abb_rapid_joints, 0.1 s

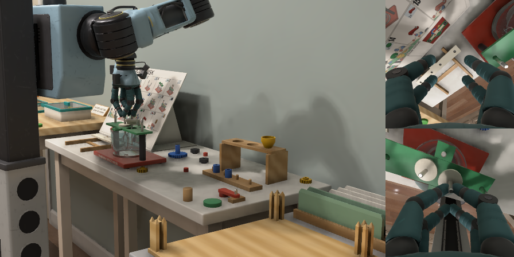R joints 107 4 -107 106 -78 71 -1, 332 63 162, 0 0 -100, 14 -99 0, 0, tips 19 -7 131, 19 10 132, -19 5 130, -19 -5 130. L joints 107 56 -112 109 -84 79 -95, 458 237 171, 0 0 -100, -82 -57 0, 41, tips 18 29 131, 19 -28 131, -19 -29 131, -19 29 131. Torso joints 717. Base. Camera -755 -1329 430, 69 70 -18, 71 -70 0
T_ROB_R: MoveAbsJ [106.6,4.1,-106.8,105.6,-77.6,71.1,-1.0], vmax, fine, tool0;
T_ROB_R: g_MoveTo 0.2;
T_ROB_R: Set_thumb [18.5,-6.6,131.3];
T_ROB_R: Set_index [18.6,9.8,131.8];
T_ROB_R: Set_middle [-18.6,4.9,130.4];
T_ROB_R: Set_ring [-18.6,-5.4,130.1];
T_ROB_L: MoveAbsJ [106.7,55.8,-112.1,108.5,-84.0,79.2,-95.1], vmax, fine, tool0;
T_ROB_L: g_MoveTo 41.2;
T_ROB_L: Set_thumb [18.3,29.0,131.5];
T_ROB_L: Set_index [18.6,-28.5,131.3];
T_ROB_L: Set_middle [-18.6,-28.5,131.2];
T_ROB_L: Set_ring [-18.6,28.6,131.2];
Set_torso [717.4];
Set_base [0.0,0.0,0.0];

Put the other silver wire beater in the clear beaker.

T_ROB_R: MoveAbsJ [106.4,4.2,-107.1,105.8,-78.0,70.7,-0.8], vmax, fine, tool0;
T_ROB_R: g_MoveTo 0.0;
T_ROB_R: Set_thumb [18.2,9.5,123.2];
T_ROB_R: Set_index [18.6,-17.1,116.9];
T_ROB_R: Set_middle [-18.6,-16.1,118.2];
T_ROB_R: Set_ring [-18.6,14.3,118.2];
T_ROB_L: g_MoveTo 41.5;
T_ROB_L: Set_thumb [18.3,29.2,131.5];
T_ROB_L: Set_index [18.6,-28.8,131.4];
T_ROB_L: Set_middle [-18.6,-28.9,131.2];
T_ROB_L: Set_ring [-18.6,29.0,131.3];
Set_base [-0.2,-0.1,0.0];
